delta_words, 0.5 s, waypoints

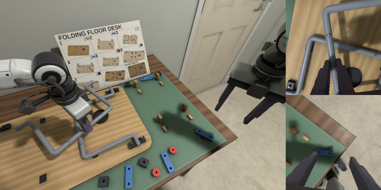R 296 373 257, 0 100 1, 82 0 -57, 78. L -203 443 243, 0 100 0, -77 0 63, 15. Base. Camera 536, 0 74 67, 100 0 0

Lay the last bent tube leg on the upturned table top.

R right 0 tipaway 0 L left 79 down 6 near 14 ccw 36 close 7 B500500500
